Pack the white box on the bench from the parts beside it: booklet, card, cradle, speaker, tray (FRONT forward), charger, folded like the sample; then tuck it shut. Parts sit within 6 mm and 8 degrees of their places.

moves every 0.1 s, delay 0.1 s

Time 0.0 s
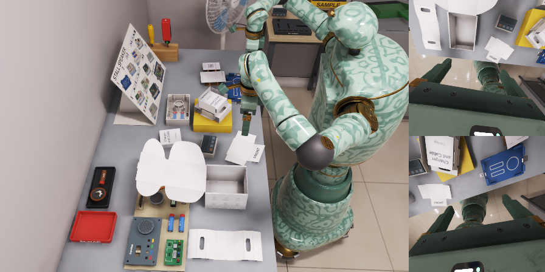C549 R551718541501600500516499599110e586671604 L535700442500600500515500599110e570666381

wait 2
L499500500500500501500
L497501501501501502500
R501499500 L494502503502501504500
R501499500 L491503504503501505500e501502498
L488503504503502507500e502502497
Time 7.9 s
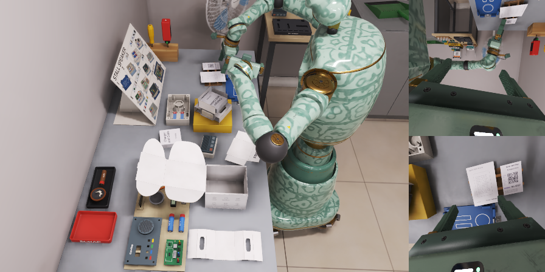C549 R526757588473596498493500600091e592694639 L543700524521540589405486528110e551691406

hold
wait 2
R501509503
R502520507
R502530511
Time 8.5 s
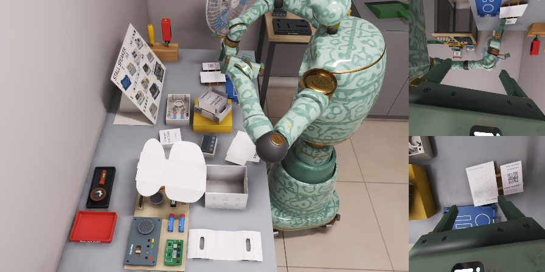C549 R526758589473596498493500600091e592695640 L543700524521540589405486528110e551691406

R502532512
R503530511e506520503
R502525508
R499519504
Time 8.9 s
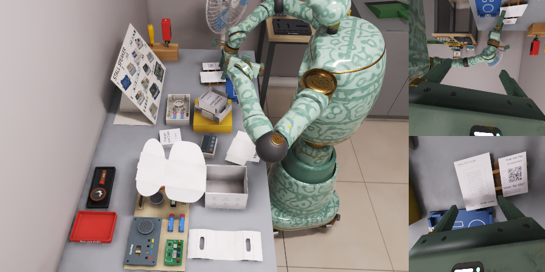C549 R527771593473596498493500600091e594702641 L543700524521540589405486528110e551691406

R498514501
R498508500
hold
hold
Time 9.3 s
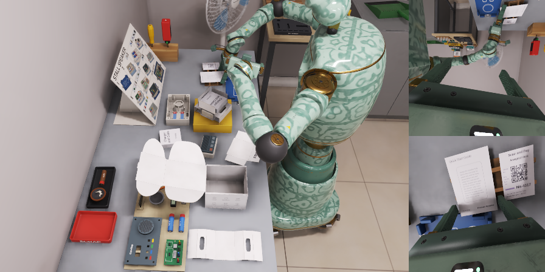C549 R526778594473596498493500600091e594706640 L543700524521540589405486528110e551691406

R501499499500500500491
hold
hold
hold
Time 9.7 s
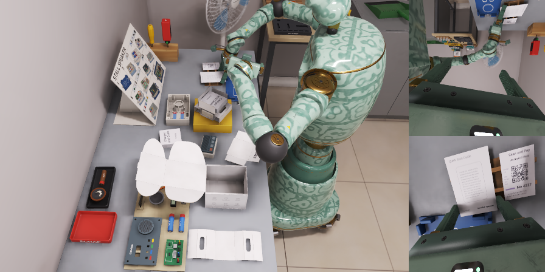C549 R526778594473596498493500600084e594706640 L543700524521540589405486528110e551691406

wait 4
R500487500
R500473500
R501460500
R501454500
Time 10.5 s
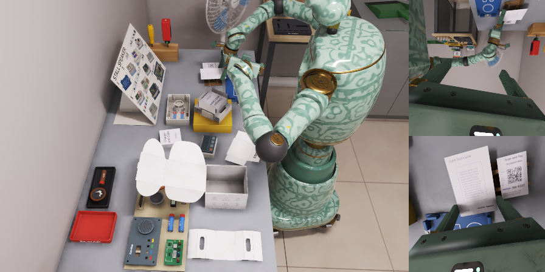C549 R526771594473596498493500600084e594703641 L543700524521540589405486528110e551691406

R501450499
R501451499
R501451500
R501452500
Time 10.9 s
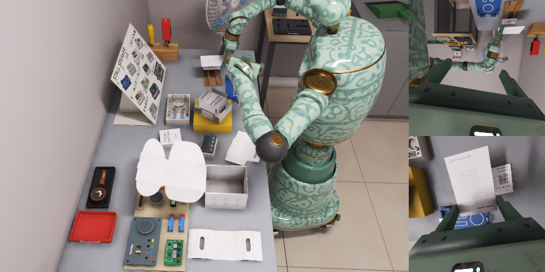C549 R526750594473596498493500600084e595692642 L543700524521540589405486528110e551691406

R501459499
R500469499
R500483500
R500493500
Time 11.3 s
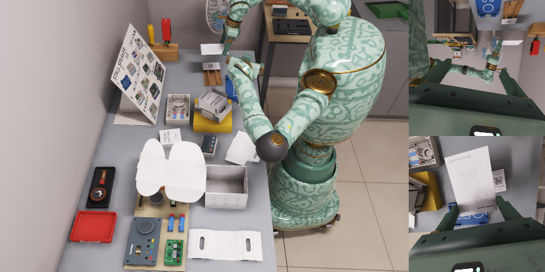C549 R526734594473596498493500600084e596681642 L543700524521540589405486528110e551691406

hold
hold
B500501501
B499504507
B497510517
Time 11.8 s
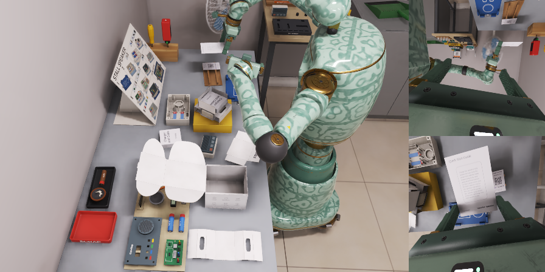C549 R526734594473596498493500600084e596681642 L543700524521540589405486528110e551691406

B494519530
B492527543
B489533554
B487538563
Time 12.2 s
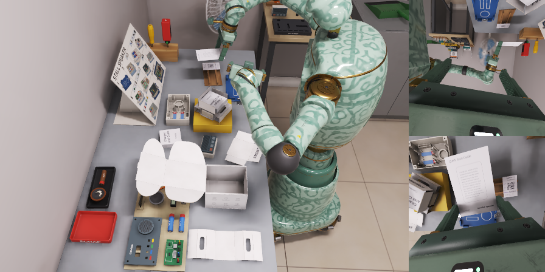C549 R520734578474596496485500599084e586681630 L542700510513540591403486520110e559691392

B486542569
B485545574
B484547578
B483548579
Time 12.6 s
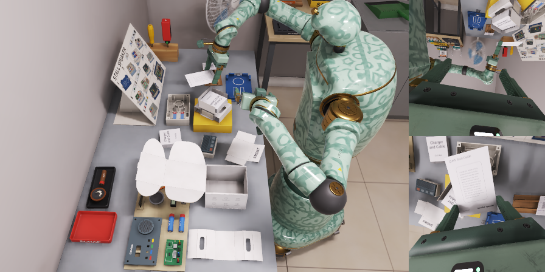C549 R509734534475596491466500594084e564681599 L545700472495540591401486501110e585691360

B483547578
B484545574
B486541568
B488537561
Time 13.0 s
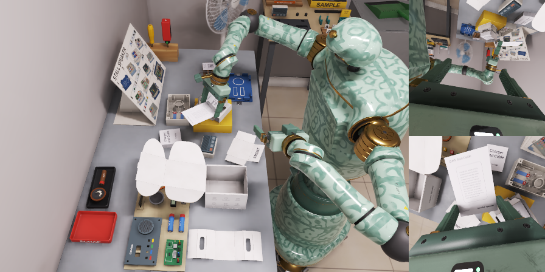C549 R509734484478596486445500584084e547681560 L558700431475540588403486478110e622691332

B490531551
R500500502 B492524540
B495516526
B498509514
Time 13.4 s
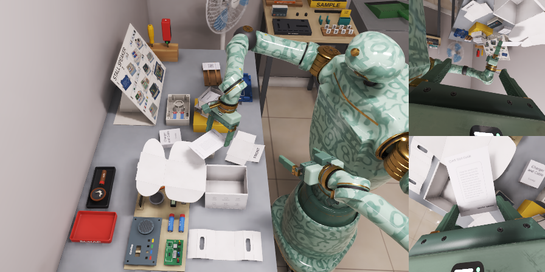C549 R515734450480596483433500574084e541681531 L572700405461540583408486464110e650691317

hold
hold
hold
hold
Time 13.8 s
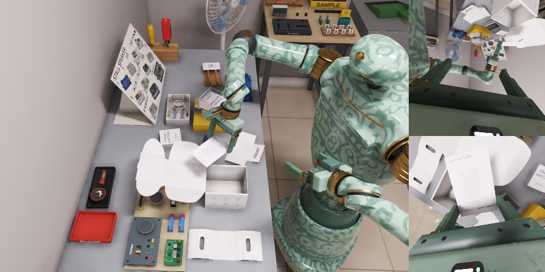C549 R516735445481596482431500573084e540681526 L574700402459540582409486462110e655691315

hold
hold
hold
R507503492501508497500
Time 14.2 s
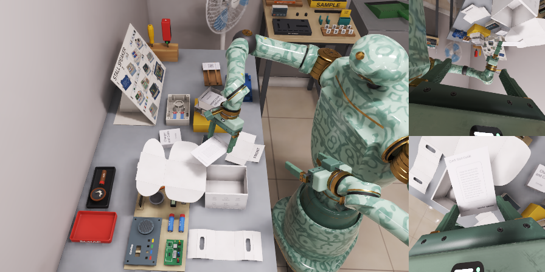C549 R516735445481596482431500573084e540681526 L574700402459540582409486462110e655691315

R513508483502517494500
R517510477503522493500
R517510477503522493500
R518510477502522493500
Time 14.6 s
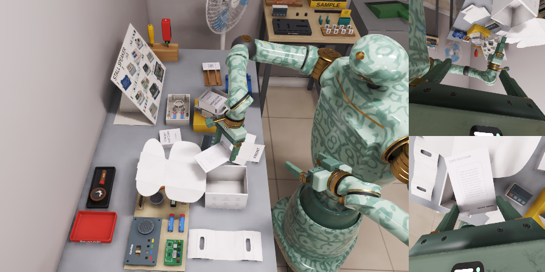C549 R522738438485598489451502587084e539682518 L574700402459540582409486462110e655691315

R519510477502522493500
R519510477502523492500
R518510477503522492500
R517510478502521493500
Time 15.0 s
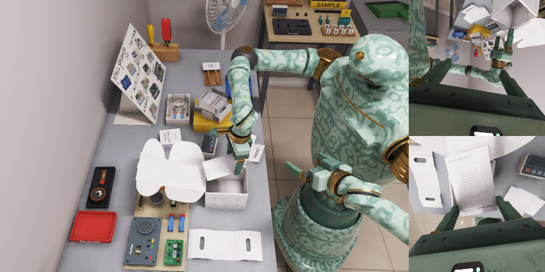C549 R529742428493600497482502598084e538684504 L574700402459540582409486462110e655691315

R516509481502519494500
R510504489501511497500
R504501496
hold
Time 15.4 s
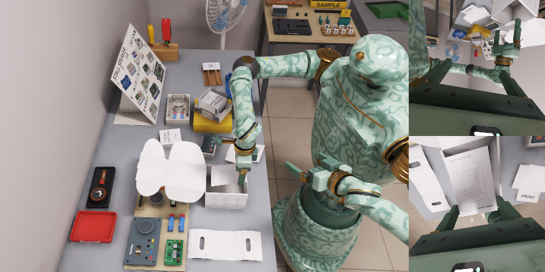C549 R534745422500600500504500600084e539687494 L574700402459540582409486462110e655691315

hold
R500499500500500500500
hold
hold
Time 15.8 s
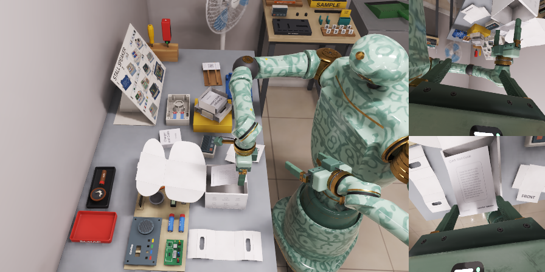C549 R534745422500600500504500600084e539687494 L574700402459540582409486462110e655691315

hold
R497510505
R495522508
R495532507500501500500e498523506
R498536503
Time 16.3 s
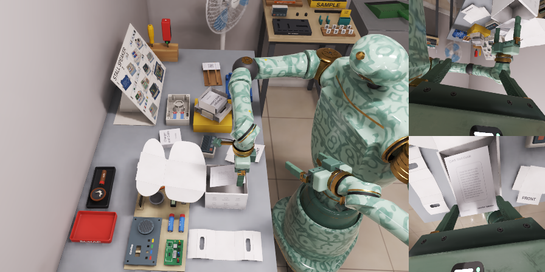C549 R533750423500600500504500600084e539690495 L574700402459540582409486462110e655691315

R500538500
R501537500
R500531500
R500524500
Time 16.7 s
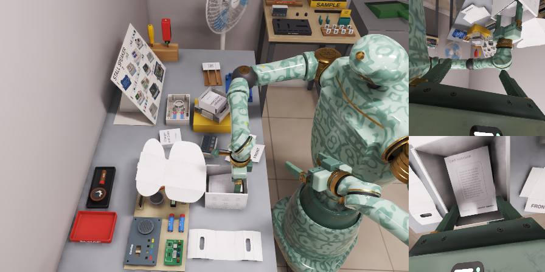C549 R532765424500600500505500600084e539700495 L574700402459540582409486462110e655691315

R500519500
R500517501
R500510501
R501503500500500500503
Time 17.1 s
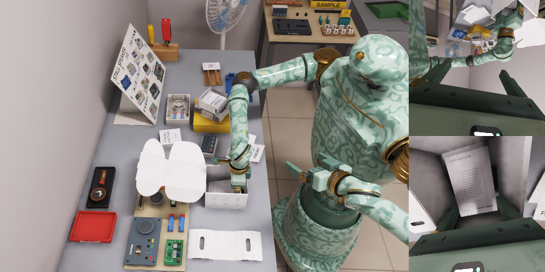C549 R532774424500600500505500600084e540705494 L574700402459540582409486462110e655691315

hold
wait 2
R500499501500500500490
R500499501500500500490
R500499500500500500490
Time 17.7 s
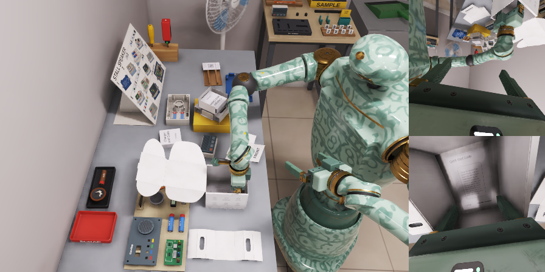C549 R533775424500600500505500600087e540706494 L574700402459540582409486462110e655691315

hold
R500500500500500500490
R500500501500500500491
hold
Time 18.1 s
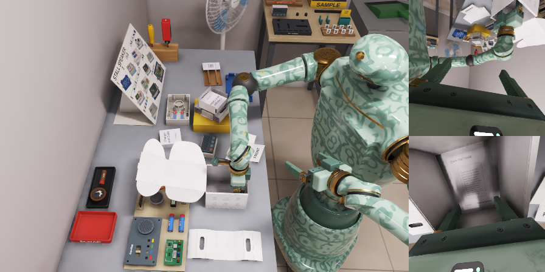C549 R532775424500600500505500600075e540706494 L574700402459540582409486462110e655691315

R501499500
hold
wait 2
R500487500 L490507503493506501460
R500472500 L480515506485512502460
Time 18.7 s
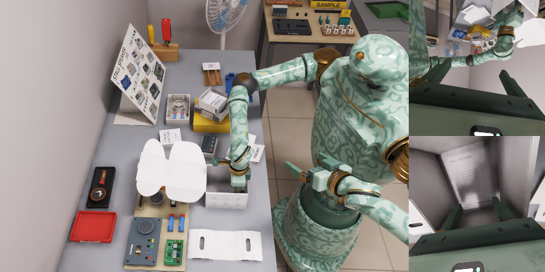C549 R533775424500600500505500600068e540706494 L574700402459540582409486462110e655691315

R500457500 L472521508480516502460
R501449502e497473505 L470522507479517502487
R502444507500501500500 L471522506478517502500
R501446515500502500500 L471521506478517502500
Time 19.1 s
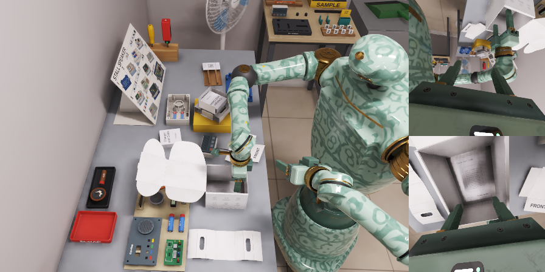C549 R532759424500600500505500600068e538696496 L563708404475559577404477486068e633688318

R500452528500505500500 L470521506478517502500e448480525
R501460540500507499500 L469521505478517502500e450478530
R501471550500509499500 L468521505478517503500e454477534
R501479555500509499500 L468521504477517503500e455479539
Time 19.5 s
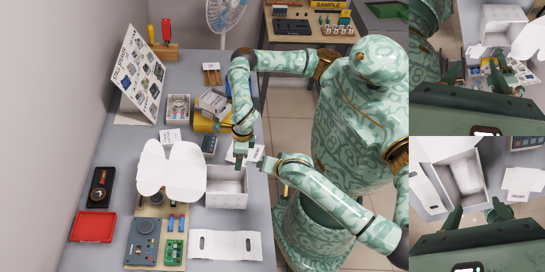C549 R532739434499600500511500599068e538684507 L551718407491580559405475519068e611681328

R501487557501509500500 L468520504478517503500e459480542
R501493559501510499500 L468520504478517503500e463484544
R500496559501510499500 L467519503478517503500
R500499560501510500500 L468519503478517503500
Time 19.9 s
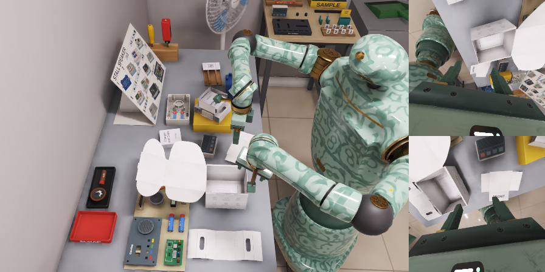C549 R533732461500600499526501597068e543681535 L535728409500596528416485553068e590672350

R501501561501509500500 L469517503480516503500
R501501560500509500500 L474514503483514502500
R500500558500509499500 L485508501489508501500
R501500555501509499500
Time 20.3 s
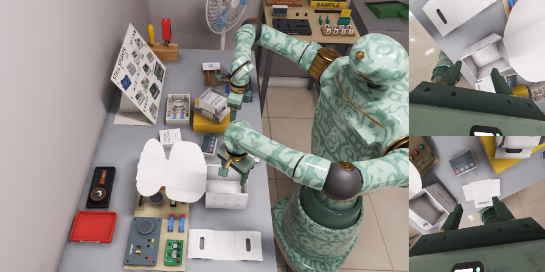C549 R533732482499600499537501593068e552683552 L524734411501600504429498571068e582670365

R501501547501507500500
R501501536501505500500 L500500499500500501500
R500501521501503500500
R500500508 L500500500
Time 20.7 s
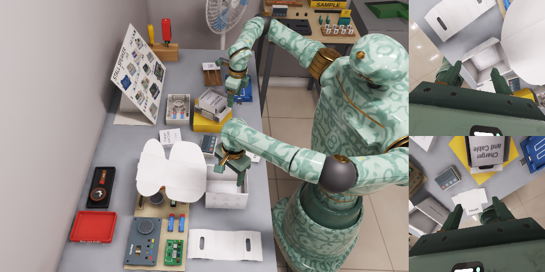C549 R533732502500600499546501589068e564685567 L523735410500600500431500572068e581670368

hold
hold
hold
hold
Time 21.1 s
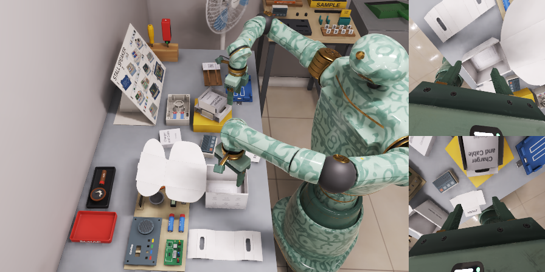C549 R533732504500600500547500588068e565685568 L523735410500600500431500572068e581670368

B500498499
B501494495
B501487488
B502479482
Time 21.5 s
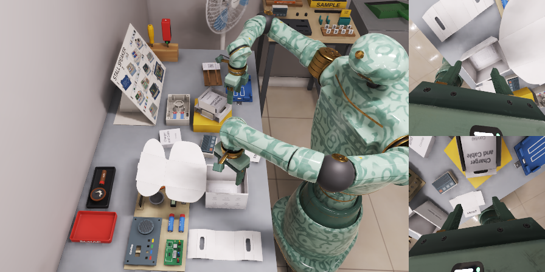C549 R533732506500600501548500588068e565685570 L522735413500600500432500573068e580670369

B503472476
L500499502500500500500 B503466470
B503460465
L501499501 B504454461
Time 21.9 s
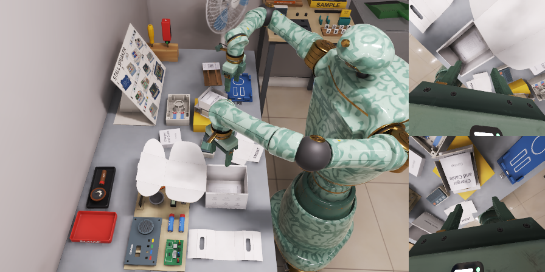C549 R532732527500600501555500584068e569685585 L514735435500600500437500578068e571670384

B504450456
B504445452
B504442449
B504440448
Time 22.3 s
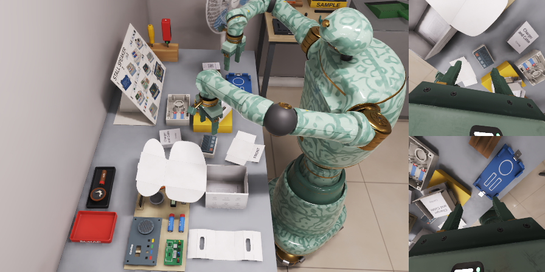C549 R536732568500600500567500575068e582685623 L504735479500600500450500586068e551670424

B504438446
B504436445
B504436445
B504438446
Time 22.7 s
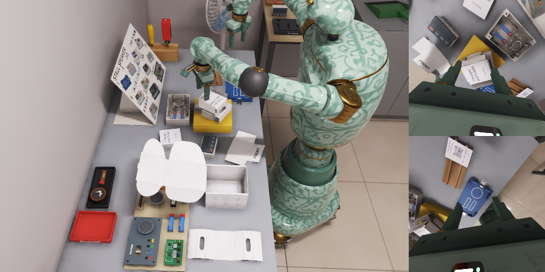C549 R545732605500600500576500564068e596685649 L501735522500600500462500593068e541670455

B504440448
B504442449
B503445452
B503449456
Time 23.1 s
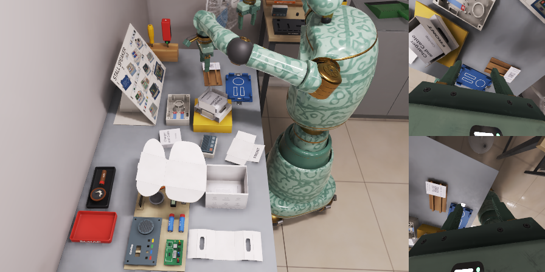C549 R562732647500600500586500551068e623685685 L505735573500600500479500598068e533670506

B504454461
B504460465
B503466470
B502473476
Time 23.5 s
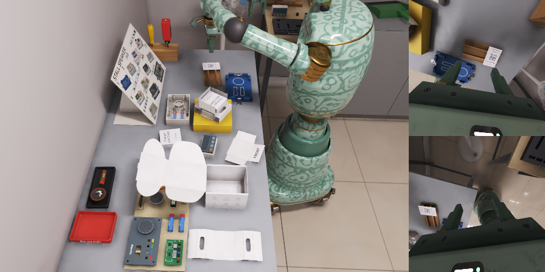C549 R577732672500600500591500541068e641685704 L512735604500600500489500599068e532670535

B502479482
B501486488
B501494494
hold
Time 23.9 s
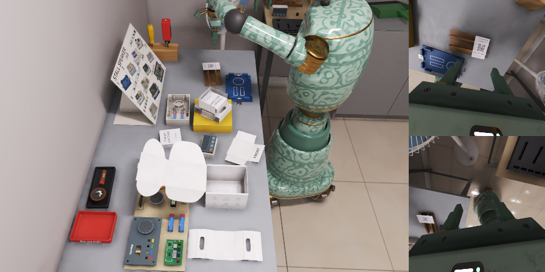C549 R583732681500600500593500538068e648685709 L515735615500600500493500600068e533670544

hold
hold
hold
hold
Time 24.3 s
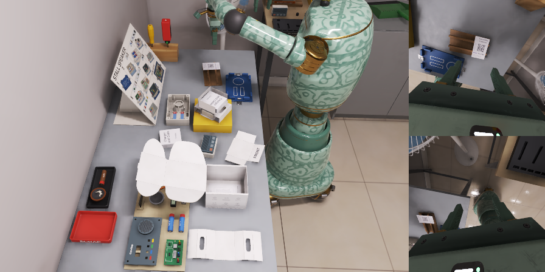C549 R583732680500600500593500538068e648685709 L515735615500600500493500600068e533670545

hold
L500513500
L501529501
L501544502
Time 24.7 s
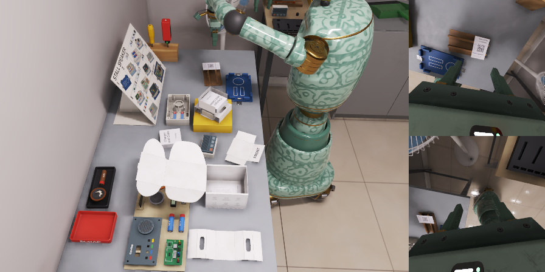C549 R583732680500600500593500538068e648685710 L515738615500600500493500600068e533671545

L500549502
L501544501
L501534501501501500500
L500518501
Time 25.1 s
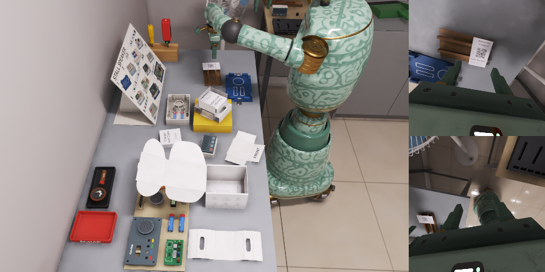C549 R582732680500600500593500538068e648685710 L515757616500600500493500600068e531682547

L500506500
hold
hold
hold
hold
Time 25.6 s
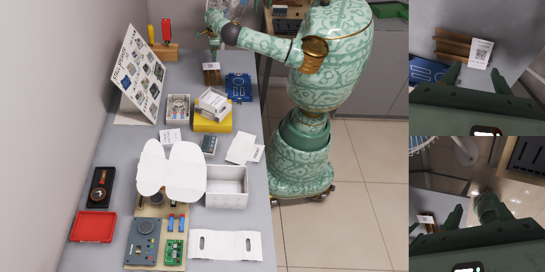C549 R582732680500600500593500538068e648685710 L515760616500600500494500600068e531685547

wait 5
L498511501
L496524502
L495531503500499500500
L495530503
